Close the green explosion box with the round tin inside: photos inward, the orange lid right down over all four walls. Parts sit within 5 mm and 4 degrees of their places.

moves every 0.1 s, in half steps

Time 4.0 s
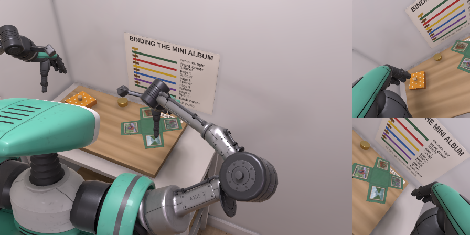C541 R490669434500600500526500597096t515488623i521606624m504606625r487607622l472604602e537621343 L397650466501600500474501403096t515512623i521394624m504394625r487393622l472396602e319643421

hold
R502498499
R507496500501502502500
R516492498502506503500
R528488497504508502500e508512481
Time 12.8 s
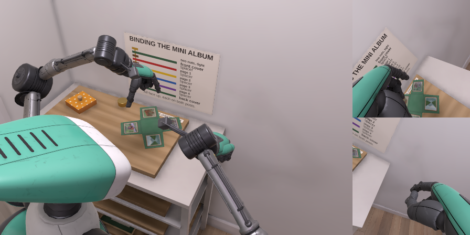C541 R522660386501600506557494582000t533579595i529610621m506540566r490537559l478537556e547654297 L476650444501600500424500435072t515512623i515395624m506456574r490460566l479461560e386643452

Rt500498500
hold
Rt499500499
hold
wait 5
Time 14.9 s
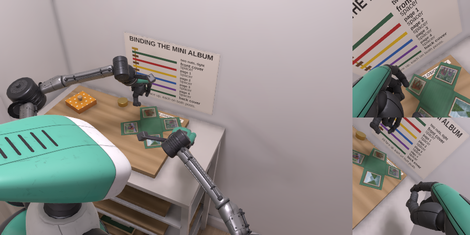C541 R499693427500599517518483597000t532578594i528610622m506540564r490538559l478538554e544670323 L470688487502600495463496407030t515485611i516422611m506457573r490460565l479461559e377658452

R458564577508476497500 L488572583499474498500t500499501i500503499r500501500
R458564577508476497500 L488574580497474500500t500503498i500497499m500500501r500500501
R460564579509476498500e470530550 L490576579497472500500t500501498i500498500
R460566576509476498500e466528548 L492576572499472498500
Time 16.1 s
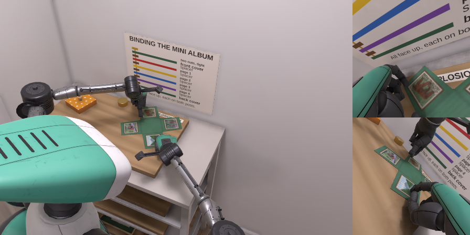C541 R485726451496597526483474595000t532578594i528610622m506540564r490538559l478538554e532686340 L466720508505600493496494400033t515487609i516420611m506456574r490460566l479461559e384664455

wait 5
R500498500
hold
hold
R496500501
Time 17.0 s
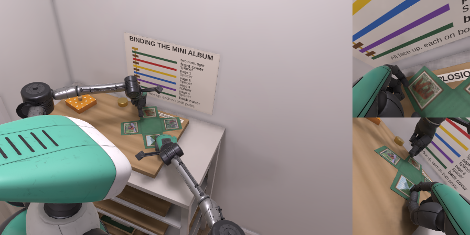C541 R486726452496597525483474595000t532578594i528610622m506540564r490538559l478538554e532686340 L466720508505600493496493400033t515487609i516420611m506456574r490460566l479461559e384663455

R490504503500498500500
R485508504500496500500
R485508504
R490508503500498500500i501500500
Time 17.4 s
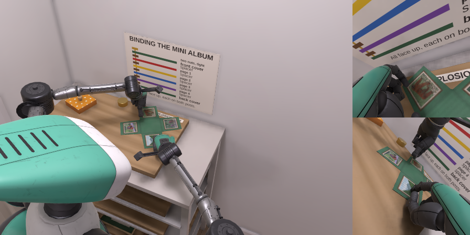C541 R483727452495597526482474595000t532578594i528610621m506540564r490538559l478538554e531687341 L466720508505600493496494400033t515487609i516420611m506456574r490460566l479461559e384663455

R496508501
R500508500
R500508500
Ri502498501
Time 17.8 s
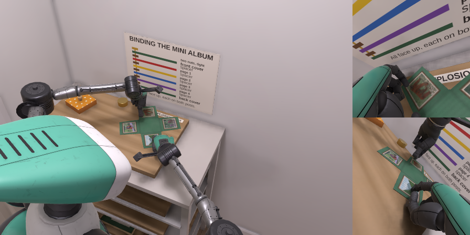C541 R483727453495596527481473594000t532578594i528611621m506540564r490538559l478538554e531687341 L467720508505600493496494400033t515487609i516420611m506456574r490460566l479461559e384663455

R500508500i502497501
hold
hold
R494508492i502496501
R487508477
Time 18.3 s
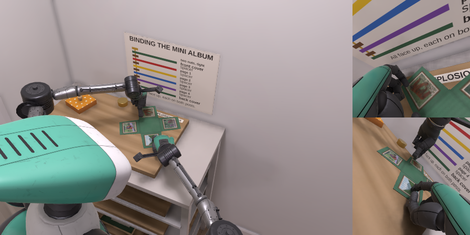C541 R483727452495596527482472594000t532578594i528612620m506540564r490538559l478538554e531688341 L467720508505600493496494400033t515487609i516420611m506456574r490460566l479461559e384663455

R482508463 L500498500
R480508457
R481508459
R482508463
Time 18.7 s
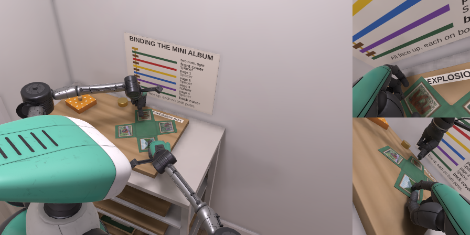C541 R479728445495596527482472594000t532578594i530615619m506540564r490538559l478538554e533690336 L466720508505600493496493400033t515487609i516420611m506456574r490460566l479461559e384663455

R489506473i500490504
Ri500489504
Ri499488504
Ri499490504
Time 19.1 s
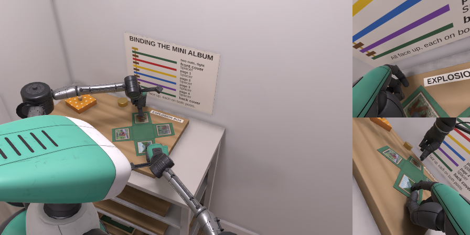C541 R478727442494596527482472594000t532578594i530613620m506540564r490538559l478538554e534691334 L466720508505600493496494400033t515487609i516420611m506456574r490460566l479461559e384663455

hold
R502510499i499491504
R503512500i499489504 L500500500
R505512506i498488504
R506512508i498488504
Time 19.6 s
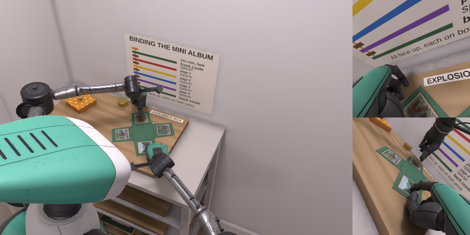C541 R478727443494596528481471594000t532578594i530611621m506540564r490538559l478538554e534691335 L466719508505600493496494400033t515487609i516420611m506456574r490460566l479461559e384663455

Ri498488504
R506514501i497490503
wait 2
L483508498
R504516499i496491503 L468516494500498500500
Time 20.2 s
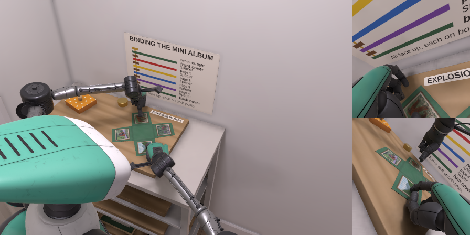C541 R478727443494596528481471594000t532578594i530609621m506540564r490538559l478538554e534691335 L465720508505600493496494400033t515487609i516420611m506456574r490460566l479461559e383664454

L471522495
L486522498
L497516502
L501508502
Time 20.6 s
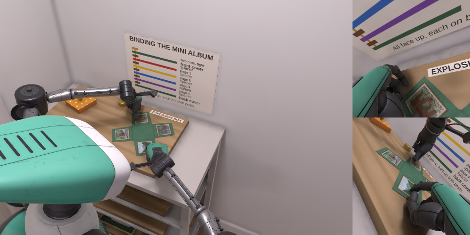C541 R477727443494596528481471594000t532578594i529610621m506540564r490538559l478538554e534691335 L461724507505600494497494400033t515487609i516420611m506456574r490460566l479461559e379665453

hold
Ri497491503
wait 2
L502502503
hold
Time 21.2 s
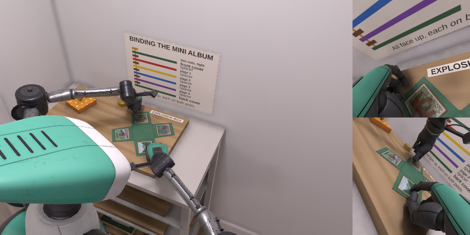C541 R477727443494596528481471594000t532578594i529610621m506540564r490538559l478538554e534691335 L461724507505600494497494400033t515487609i516420611m506456574r490460566l479461559e379665453

L501502504
Ri497491504
L501502502
hold
Ri497493503 L501504502
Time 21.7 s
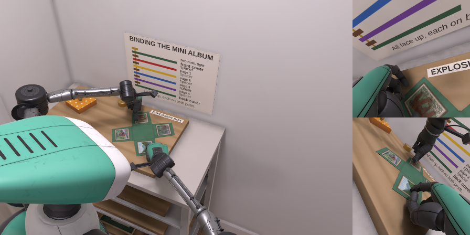C541 R477727443494596529481471594000t532578594i529610622m506540564r490538559l478538554e534691335 L461724507505600494497494400033t515487609i516420611m506456574r490460566l479461559e380665454

L501508504
Ri497492503 L501510504
Ri497492502 L500512503
L501512502
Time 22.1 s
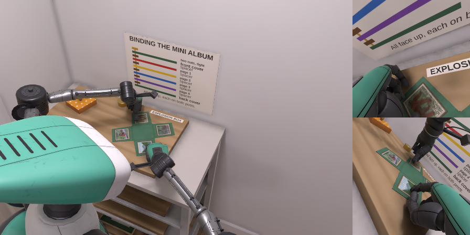C541 R477727443494596529481471594000t532578594i529610622m506540564r490538559l478538554e534691334 L461726507505600494497494400033t515487609i516420610m506456574r490460566l479461559e380665454

Ri497493502 L501502502
R507516502 Li499499501
Ri497492502
hold
Ri497491502 L500502503
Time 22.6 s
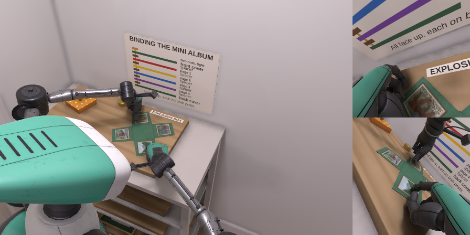C541 R477727443494596528480471594000t532578594i529610621m506540564r490538559l478538554e534691335 L461725507505600494497494400033t515487609i515420611m506456574r490460566l479461559e380665454

hold
Ri497491503 L500502500
Ri497490503 L501502494i500499500
Ri497491503 L501502489
R507516500493502498500i497490503 L502502486
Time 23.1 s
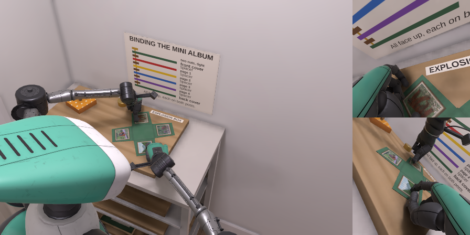C541 R477727443494596528480471594000t532578594i529610621m506540564r490538559l478538554e534691335 L461725506505600494497494400034t515487609i515419610m506456574r490460566l479461559e379665453

Ri497491504 L500502487i500501500
hold
Ri497490504 L502498499
L502488499496500501500
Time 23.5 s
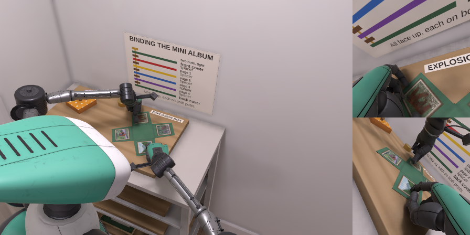C541 R478727443493596528480471594000t532578594i529610621m506540564r490538559l478538554e534691334 L461725504505600493497494400035t515487609i515417611m506456574r490460566l479461559e379665453

L503474498494500499500i500503499
L502462493493500498500i501504499
L503454488492500499500i501505499
Ri497490503 L506446478489500499500i501506499
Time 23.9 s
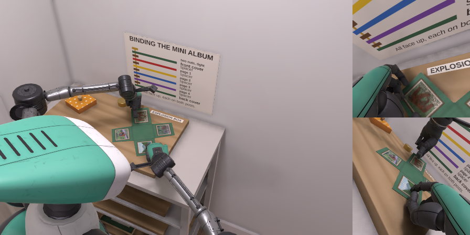C541 R477727443493596529480471594000t532578594i529610622m506540564r490538559l478538554e534691334 L462717503506599488497489401035t515487609i515416610m506456574r490460566l479461559e378664453

L508448471489500499500
L507458472490500500500i501507499
L505474481490500500500i501507500
L500486507493496500500
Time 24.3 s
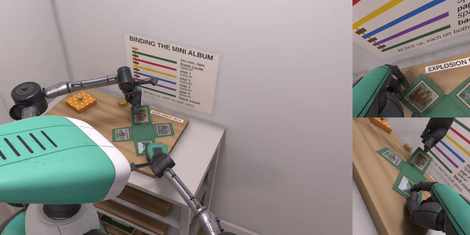C541 R478727443493596529480471594000t532578594i529610621m506540564r490538559l478538554e534691334 L463708498507598482498482402032t515487609i516422610m506456574r490460566l479461559e378662453

L498500534492490503500
Ri497490503 L496528551491486504500
L499554548488482504500i499498500
L502568532486482505500i499496500e534504509
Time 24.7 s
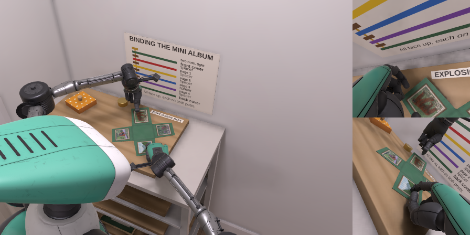C541 R478727443493596528480471594000t532578594i529610621m506540564r490538559l478538554e534691335 L462715506506597476509475404032t515487609i516423610m506456574r490460566l479461559e384663455

L506558505484484505500
L510514480485488504500
L511472461488492501500
L510444454490496500500
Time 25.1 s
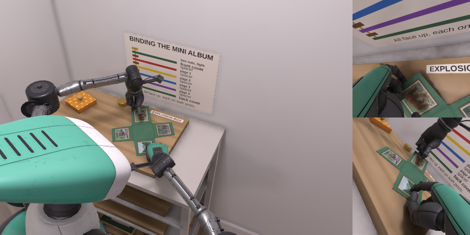C541 R478727443493596529480471594000t532578594i529610621m506540564r490538559l478538554e534691334 L464716501507594467517466407033t515487609i515420610m506456574r490460566l479461559e388662456

L510438450487498500500
R506516501 L512448443484500499500
L513464437483500498500
L513490437482500496500i500500501
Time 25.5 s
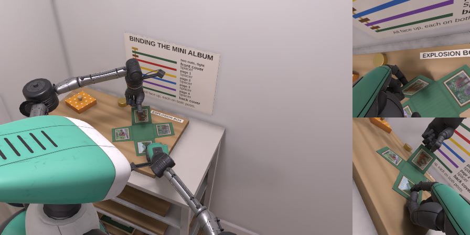C541 R478727443493596528480471594000t532578594i529610621m506540564r490538559l478538554e534691335 L466706488508590457517457412033t515487609i515419610m506456574r490460566l479461559e388660456

L512514443483500498500
L509538453487500500500
L509552463492500499500
L506552475
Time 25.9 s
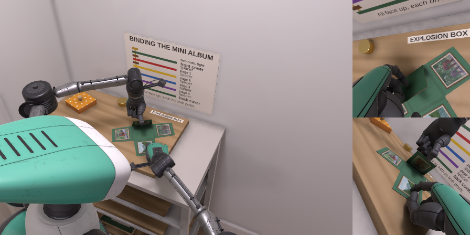C541 R477727443493596528480471594000t532578594i529610621m506540564r490538559l478538554e534691335 L468714478509586451516450415034t515487609i515419611m506456574r490460566l479461559e386662455

L503544485i500501499e497504500
L503536490
L502526496
L502514499
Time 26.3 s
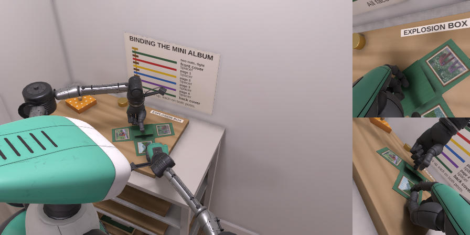C541 R477727443493596528480471594000t532578594i529610621m506540564r490538559l478538554e534691335 L468720476509586450516450415033t515487609i515421610m506456574r490460566l479461559e386663455

L501506502i500499500
hold
Ri498490503
Li500499501
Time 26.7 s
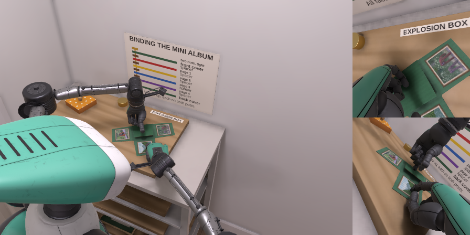C541 R478727443494596528480471594000t532578594i529610621m506540564r490538559l478538554e534691335 L468720476509586450516450415033t515487609i515420610m506456574r490460566l479461559e386664455

hold
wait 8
Ri497491504
hold
Li499500500
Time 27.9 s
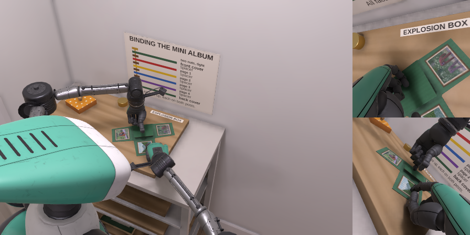C541 R478727443493596528480471594000t532578594i529610622m506540564r490538559l478538554e534691335 L468720476509586450516450415033t515487609i515419611m506456574r490460566l479461559e386664455

hold
Ri497489503 L501498502
L502482506i500500499
L501464512500502500500
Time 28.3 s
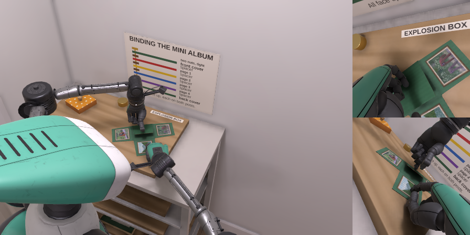C541 R478727443493596529480471594000t532578594i529609622m506540564r490538559l478538554e534691335 L468718477509586450516450415033t515487609i515420610m506456574r490460566l479461559e386663455

Ri497492502 L501454517503502500500
Ri497491502 L499452521507500502500
L497456530512500503500
Ri497491503 L495464536518500504500i500500501
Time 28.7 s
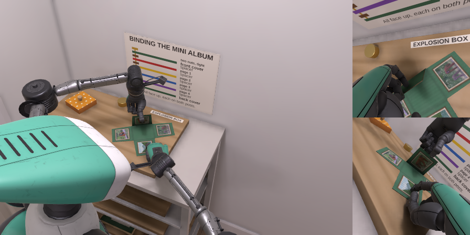C541 R477727443493596528480471594000t532578594i529610621m506540564r490538559l478538554e534691335 L468708482508590456516455412033t515487609i515420610m506456574r490460566l479461559e387661455

L493476543524500505500
L492488549526500505500
L492498549526500505500
L492508546524500505500
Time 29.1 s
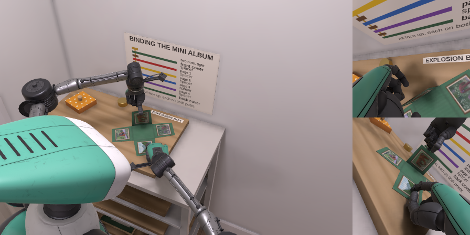C541 R477727443494596528480471594000t532578594i529610621m506540564r490538559l478538554e534691335 L466706492505596473517473405034t515487609i515419611m506456574r490460566l479461559e387660455

L493514543524500505500
L494512538521500504500
L499488521517500502500e496490498
L502466503514502502500
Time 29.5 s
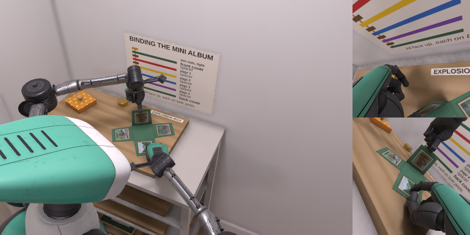C541 R478727443494596528480471594000t532578594i529610621m506540564r490538559l478538554e534691335 L465705498503599486518486403033t515487609i515419611m506456574r490460566l479461559e387660455

L510454490511510501500
L516464485506520501500
Ri498490504 L522478486503530500500
L525494486502536499500
